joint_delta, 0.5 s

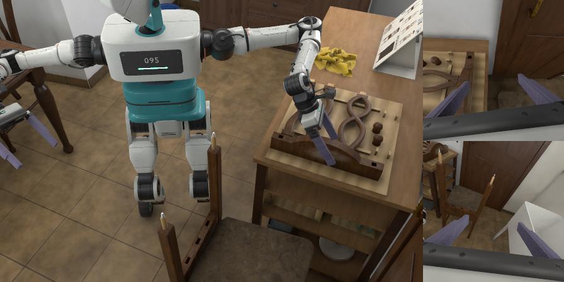R joints -40 75 56 112 -56 65 -64, 436 -347 1035, 52 67 -53, 85 -45 27, 128. L joints 55 99 -54 120 59 -83 -82, 397 582 952, 32 51 -80, 93 -34 15, 128. Torso joints 314. Base. Camera 1216 185 1880, -69 0 -73, 3 100 -3

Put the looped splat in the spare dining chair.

L479524488499486438598500 B500500500
